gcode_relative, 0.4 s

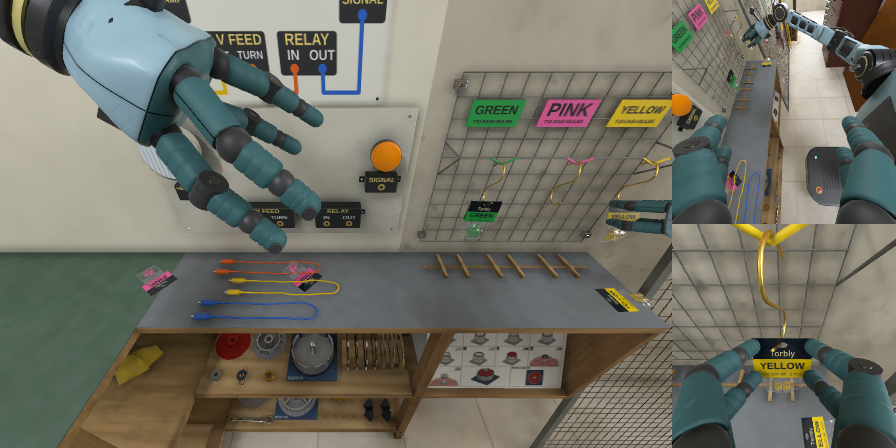R 568 -598 216, 88 0 -47, 0 -100 1, 44, tips 19 -31 131, 19 29 131, -19 28 131, -19 -32 130. L 334 33 429, 8 -77 -63, -100 -2 -9, 112, tips 19 66 131, 19 -66 131, -19 -66 131, -19 66 131. Base. Head 0 37. Camera 140 -2 516, 80 0 -61, 0 -100 0

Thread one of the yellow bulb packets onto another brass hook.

T1 G91 G1 X0.0 Y0.0 Z0.0 A0.0 B0.0 C0.0 S63.3
T1 M100 (thumb) 0.1 -19.9 1.8
T1 M100 (index) 0.0 26.1 2.8
T1 M100 (middle) 0.0 25.6 2.8
T1 M100 (ring) 0.0 -17.2 1.7
